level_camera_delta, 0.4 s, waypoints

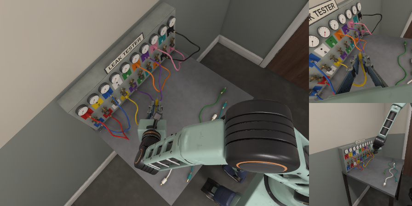R -65 743 277, 4 56 83, 100 0 -4, 13. Base. Camera 938, -9 93 36, 100 10 0

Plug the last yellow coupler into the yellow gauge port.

R427470472500450500487 B500500500
